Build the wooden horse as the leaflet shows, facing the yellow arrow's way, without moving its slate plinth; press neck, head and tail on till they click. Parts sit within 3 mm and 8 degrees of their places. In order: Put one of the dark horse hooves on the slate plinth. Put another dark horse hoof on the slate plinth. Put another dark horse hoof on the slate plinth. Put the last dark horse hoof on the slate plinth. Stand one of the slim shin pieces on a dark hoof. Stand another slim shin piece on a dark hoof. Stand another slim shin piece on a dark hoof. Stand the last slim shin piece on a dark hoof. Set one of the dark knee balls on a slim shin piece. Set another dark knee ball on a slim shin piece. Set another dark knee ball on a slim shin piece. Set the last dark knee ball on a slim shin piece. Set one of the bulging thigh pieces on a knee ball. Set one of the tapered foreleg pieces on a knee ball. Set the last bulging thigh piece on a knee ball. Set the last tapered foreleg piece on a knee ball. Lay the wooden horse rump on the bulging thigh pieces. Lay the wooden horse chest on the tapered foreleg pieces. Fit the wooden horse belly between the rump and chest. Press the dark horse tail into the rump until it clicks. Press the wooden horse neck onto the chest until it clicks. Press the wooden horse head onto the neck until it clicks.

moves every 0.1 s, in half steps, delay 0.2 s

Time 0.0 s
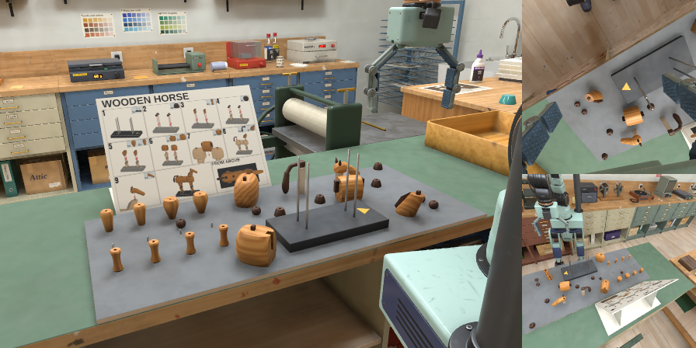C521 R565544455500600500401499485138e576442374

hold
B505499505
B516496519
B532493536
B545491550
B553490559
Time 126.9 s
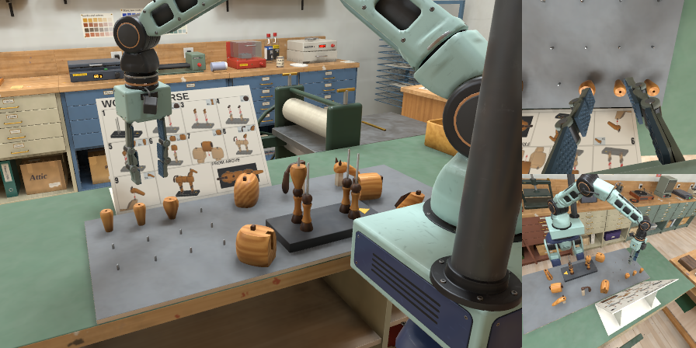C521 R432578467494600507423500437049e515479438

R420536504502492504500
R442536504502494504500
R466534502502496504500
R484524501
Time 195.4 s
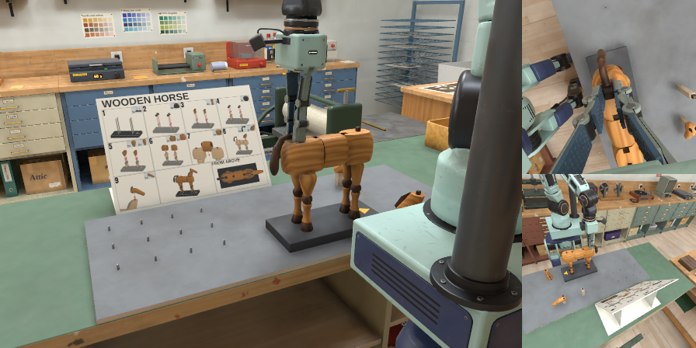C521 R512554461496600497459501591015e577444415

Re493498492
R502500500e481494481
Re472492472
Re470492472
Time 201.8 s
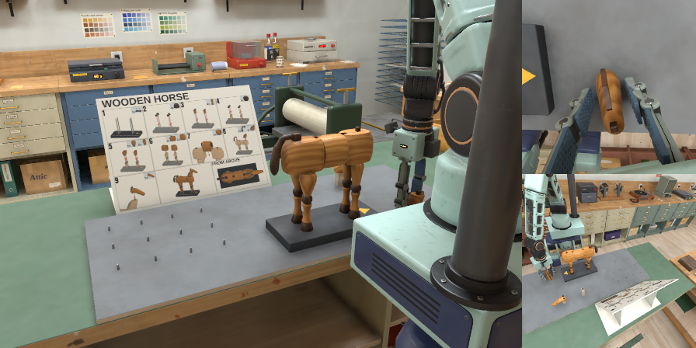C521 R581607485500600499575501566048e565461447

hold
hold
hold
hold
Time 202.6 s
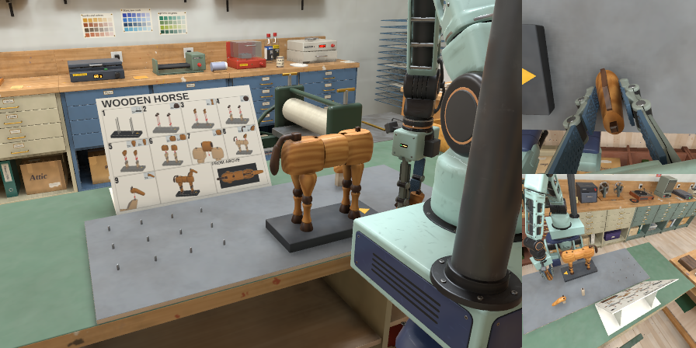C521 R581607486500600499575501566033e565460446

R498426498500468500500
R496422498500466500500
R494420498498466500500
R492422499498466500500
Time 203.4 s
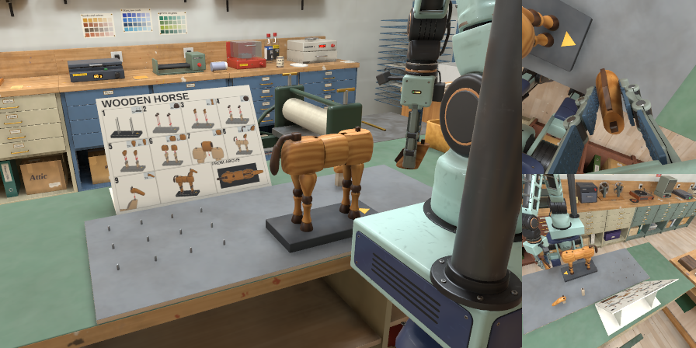C521 R578575485500600501537500593033e566446422

R471428494498466500500
R463434493498466500500
R455438489500464500500
R447444488500464500500
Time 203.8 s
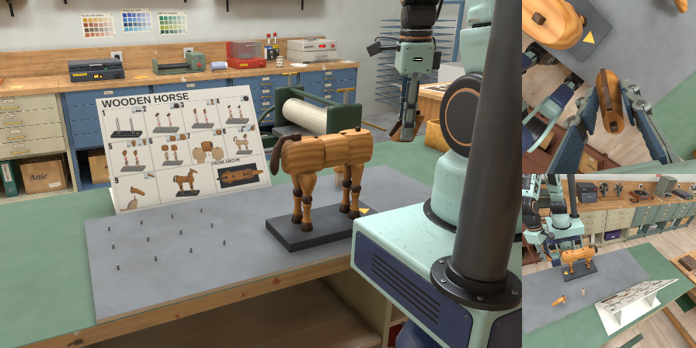C521 R573559483500600500512500599033e569442410

R441452484500466500500
R435460485498466500500
R433470483498466500500
R439488484498468500500
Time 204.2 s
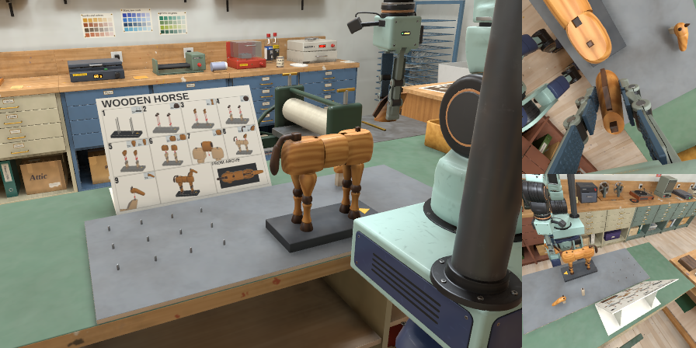C521 R561547480500600501484499599033e570441401

R449506488500472502500
R468520494500480502500
R486524497500486500500
R496516498
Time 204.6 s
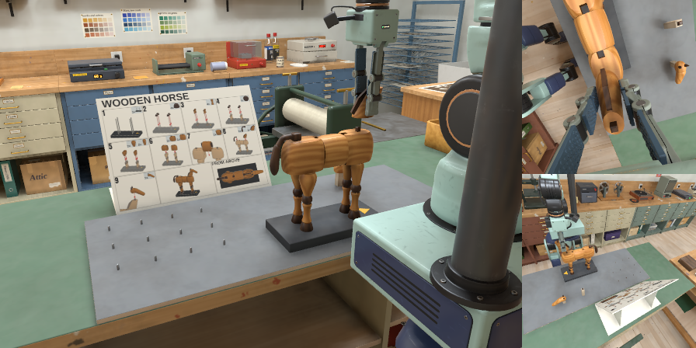C521 R548546477500600500463500593033e570440399

hold
R500498500500500502500
hold
hold
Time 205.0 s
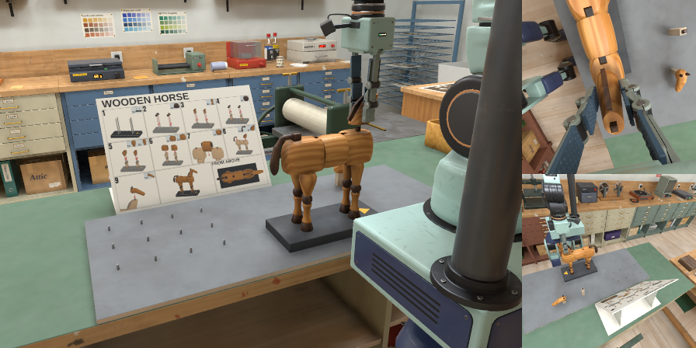C521 R548548476500600500459500591033e569441400

R500506500
R498512500
R498516502
R498514500
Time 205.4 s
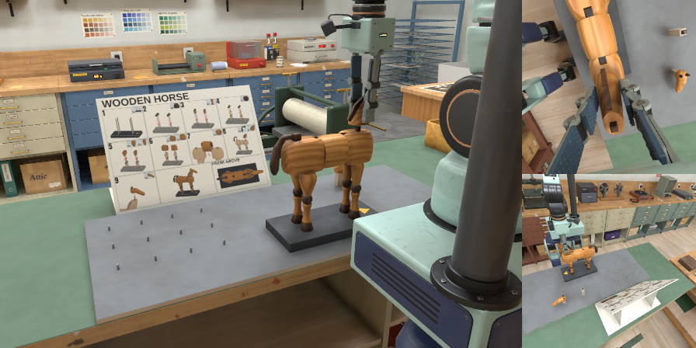C521 R547549476500600500459500591033e569441400

R500508500
R500504500
hold
hold
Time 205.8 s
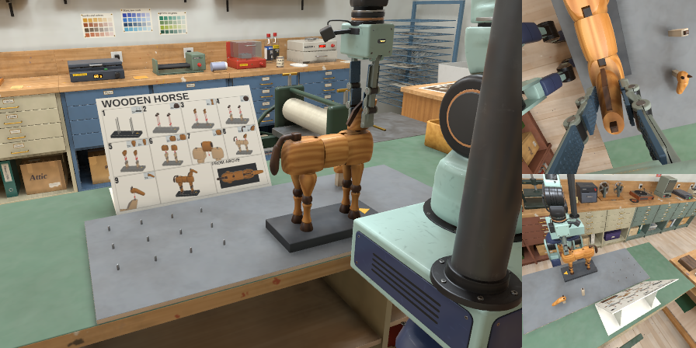C521 R547551477500600500459500591033e568441401

R500506500
R500512500
R500518500
R500518500
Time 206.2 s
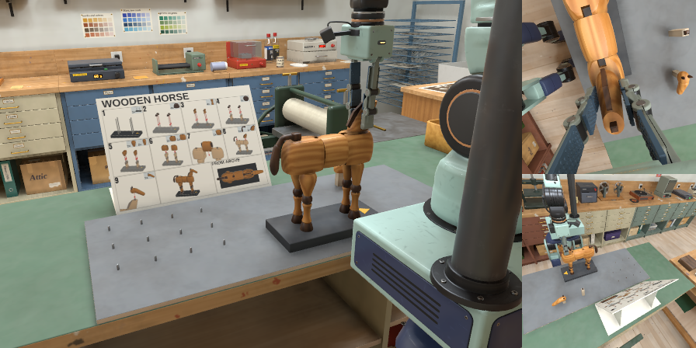C521 R547552476500600500459500591033e568441402

R500520500
R500518500500500498500
R498508500
R498500500
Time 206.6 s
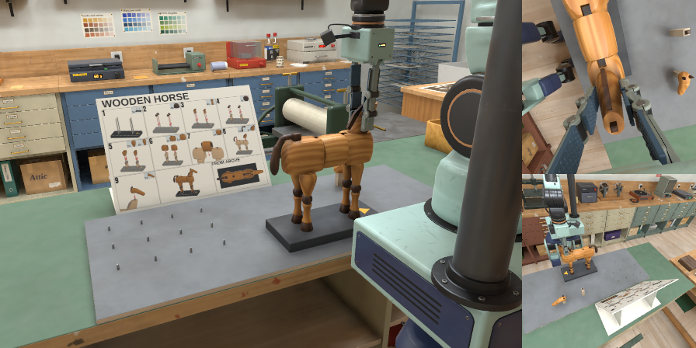C521 R547553477500600500459500591033e568441403

hold
R500498500
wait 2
R500500500500500500514
hold
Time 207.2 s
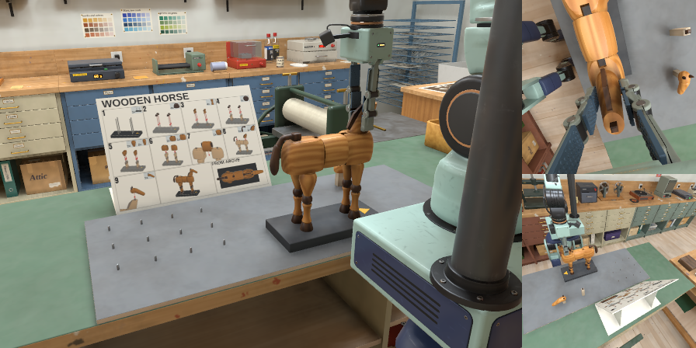C521 R547553476500600500459500591033e568441402

hold
hold
R500486500
R500460500
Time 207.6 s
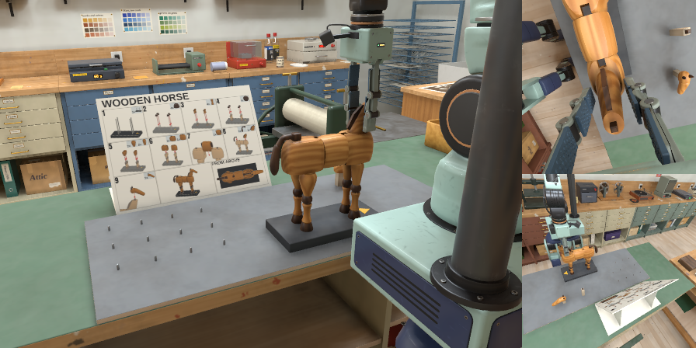C521 R547553477500600500459500591047e568441402

R500434506
R499414512
R500418534
R502444560
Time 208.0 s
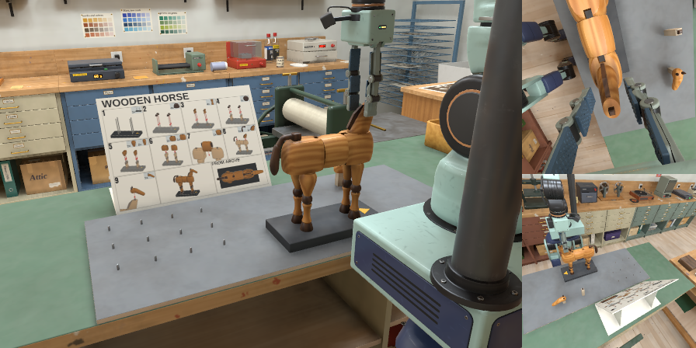C521 R547542477500600500459500591047e569441399

R502486580498500500500
R500530586
R502558586
R502570580
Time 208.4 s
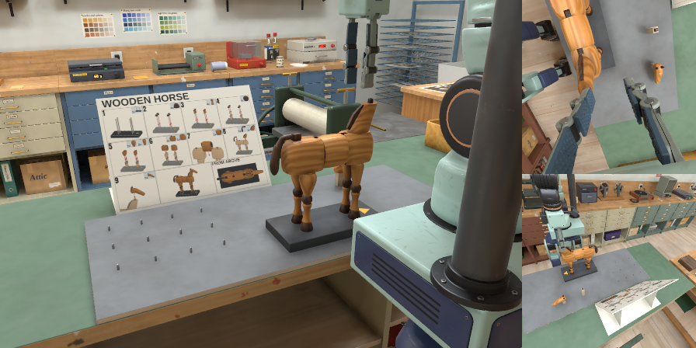C521 R547535493500600499458501591047e565443410

R503576574
R501578570
R501580570
R501580570
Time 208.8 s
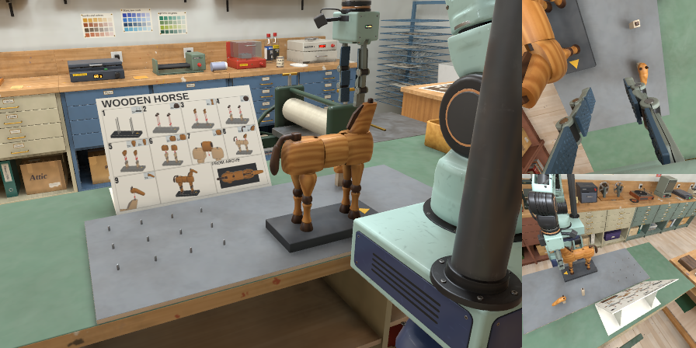C521 R547548507500600499458501591047e560448424

R503582568e495550575
R503584564e497554572
R502582554
R501580542502500502500
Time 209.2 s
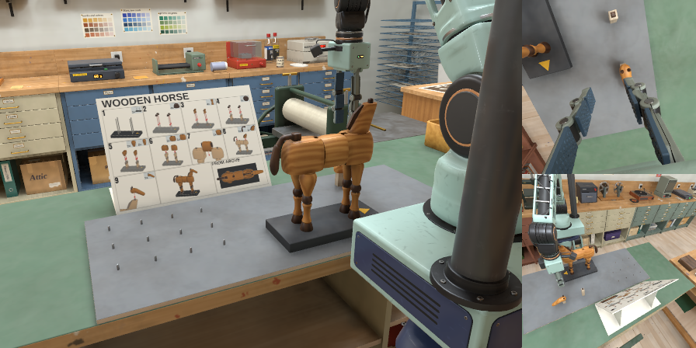C521 R547566522500600499458501591047e557458441

R500568528
R501552514
R500532504
hold
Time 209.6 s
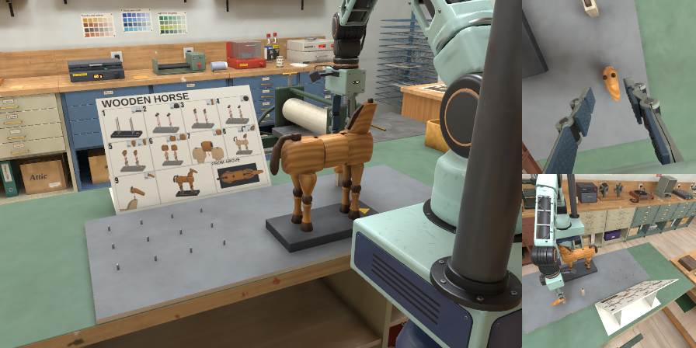C521 R547581530499600499458501591047e556468453

R500504500
hold
hold
R502520500500500500494
R502538500
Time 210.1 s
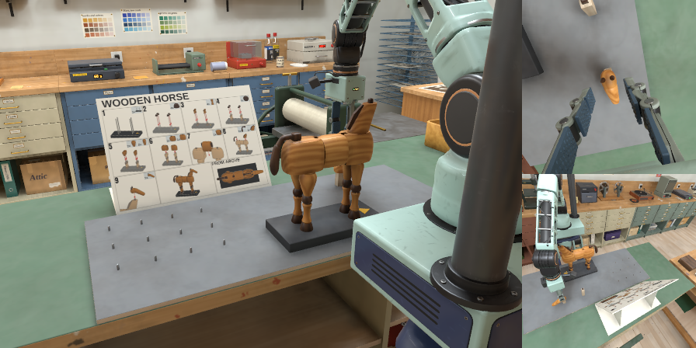C521 R547584530499600499459500591047e555470455

R500548500
R500544500
R500540498
R500534500
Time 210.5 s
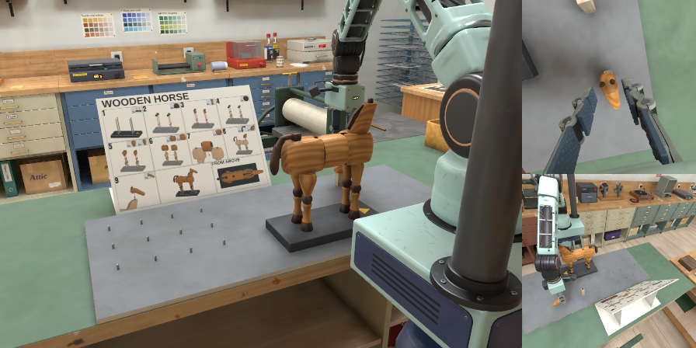C521 R548591530499600499459500591041e555473457

R500526500
R500516500
R500508500
hold
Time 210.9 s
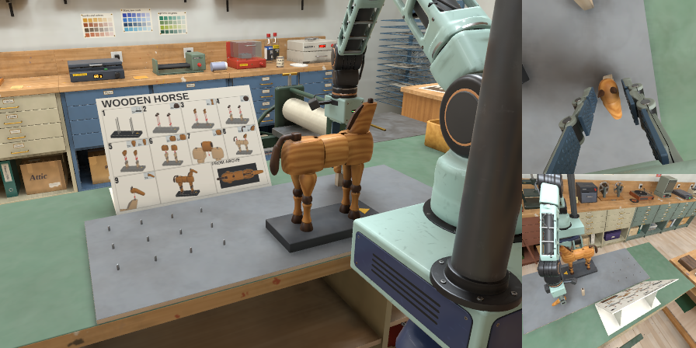C521 R548598530499600499459500591041e554477460

R500500500
hold
hold
Re490500499
Re480502497
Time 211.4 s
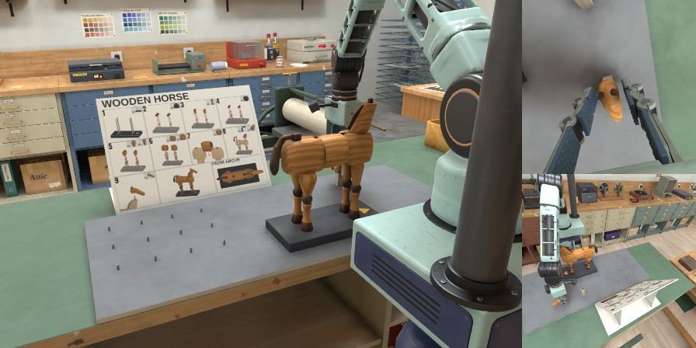C521 R548599530499600499459500591041e554477460

R500500500500500500481e476504496
Re486502497
hold
Re506498502
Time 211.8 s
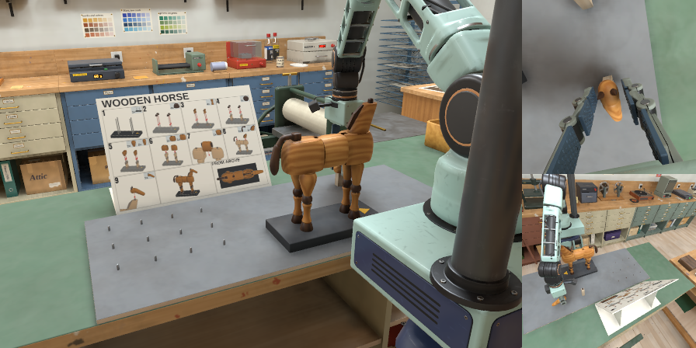C521 R548599530499600499459500591037e551477460

hold
hold
R500498500500500500493
R500478500500500498504
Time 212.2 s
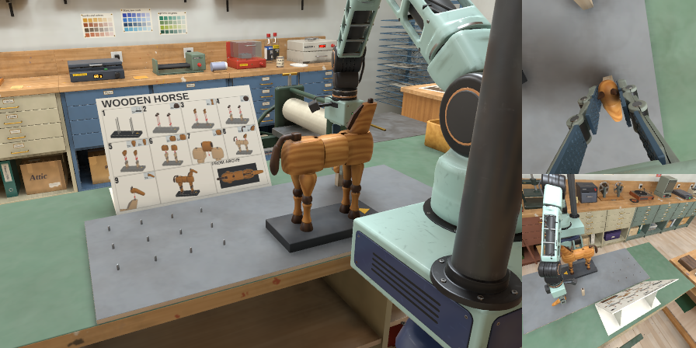C521 R548599530499600499459500591027e551477460

R502450498
R503420484
R504404466500500500500
R505404452
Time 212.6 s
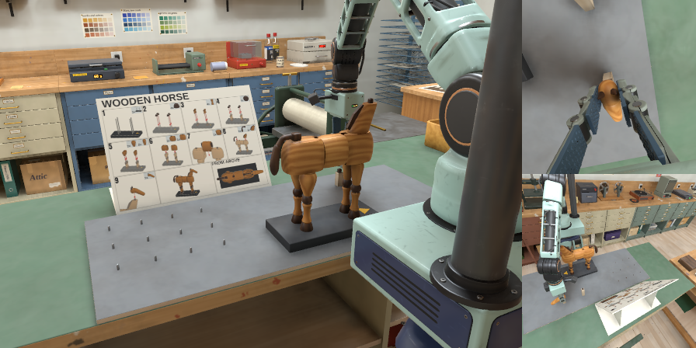C521 R548592530500600500459500591027e551474458

R504406442500500498500
R505410433
R505414431
R507414429
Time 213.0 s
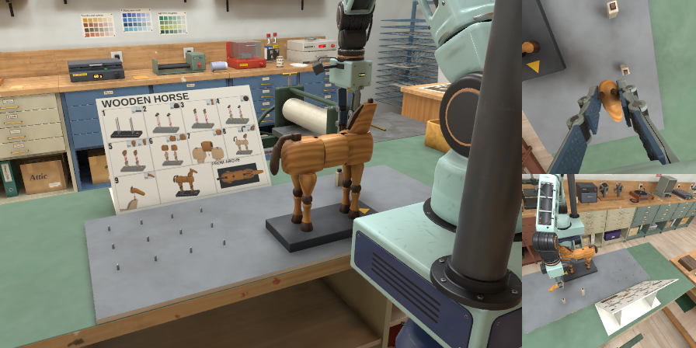C521 R549569517500600501459499591027e554457439

R507414427498500498500
R507416429
R505414431500500498500
R505414431
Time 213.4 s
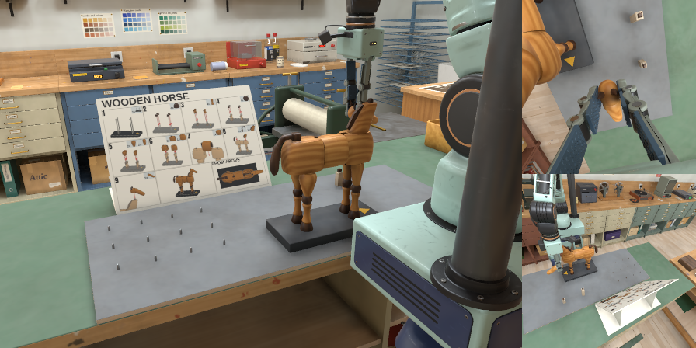C521 R550552503501600502458499591027e558448424

R507414429
R505424435498500498500
R506436441
R503462454498500498500
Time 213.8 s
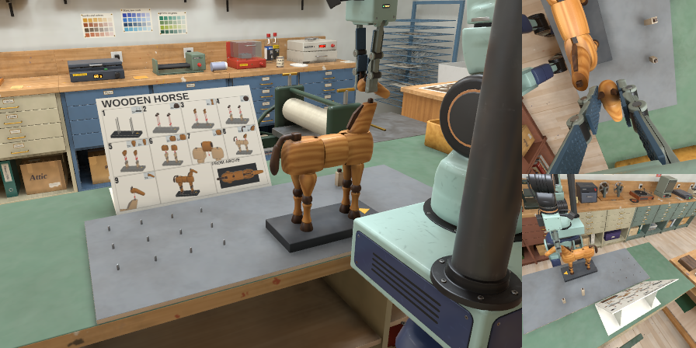C521 R552534488502600503458498591027e567441405

R502490468
R501502484
hold
hold
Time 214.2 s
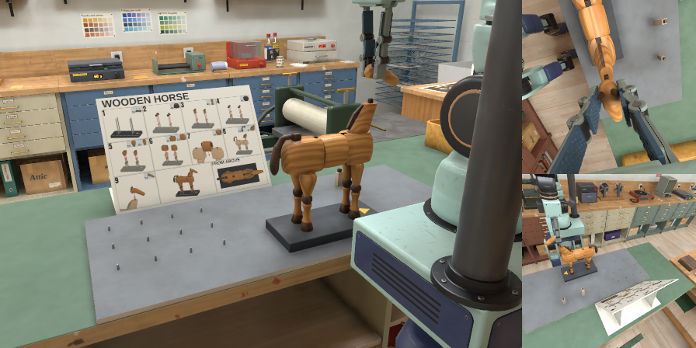C521 R553527479503600502458499591027e573440394

hold
R500526500500500500490
R500550500
R498550500
R500532500
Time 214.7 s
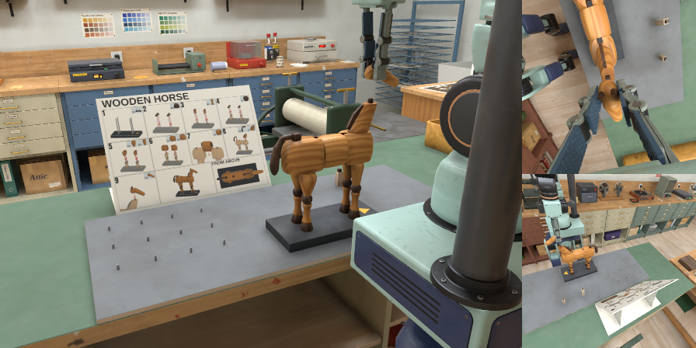C521 R553531479503600502458500591026e572440395

R500522500
R500516500
R500510500
hold
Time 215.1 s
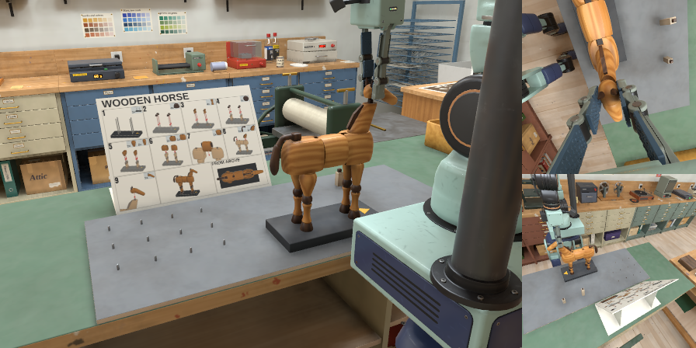C521 R553538479503600502459499591026e571440396

R500502500
hold
hold
R500508500
R500514500
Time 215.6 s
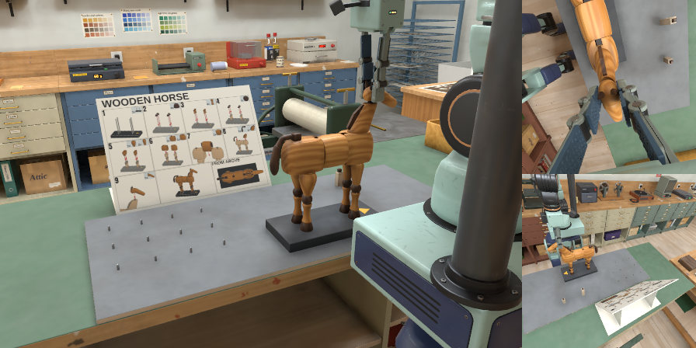C521 R553539479503600502459499591026e571440397

R498518498
R498522498
R498520498
hold
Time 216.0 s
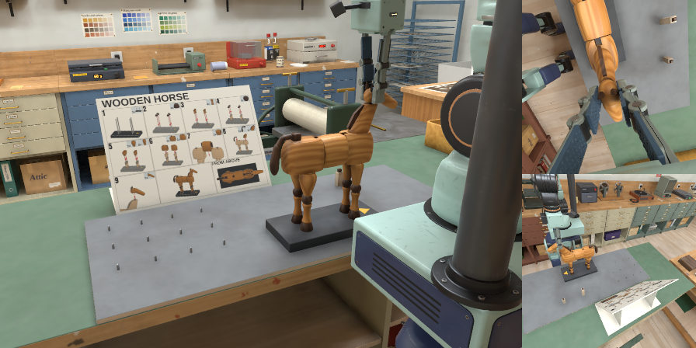C521 R553540479503600503459499591026e571440397

R498506498
R496500498
R496498498
hold
hold
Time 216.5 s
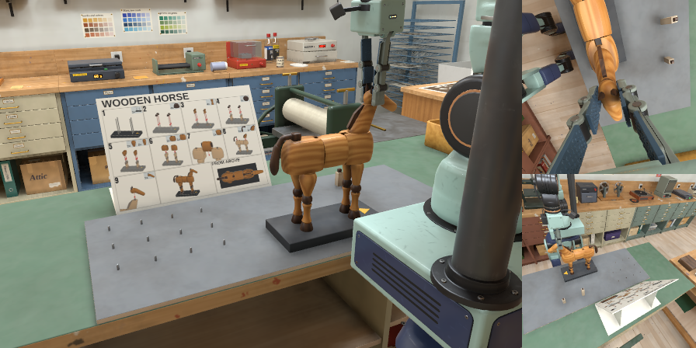C521 R553540479503600502459499591026e571440397

R500500500500500500540
R500500500500500500540
R500500500500498500540
R500500500500500500532
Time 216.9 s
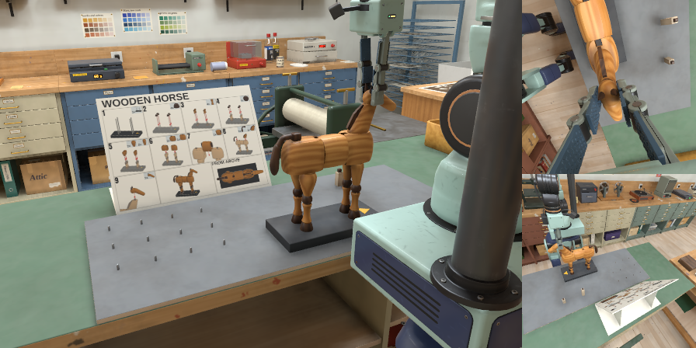C521 R553540479503600502459499591028e571440397

hold
hold
R500496500
R500476500
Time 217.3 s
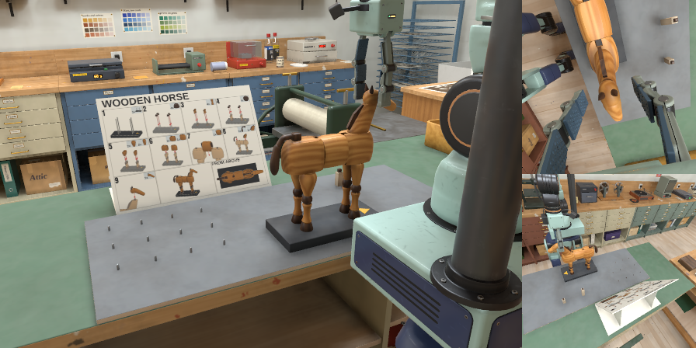C521 R553540479503600502459499591070e571440397

R500452500
R500430500
R502416500
R516412497
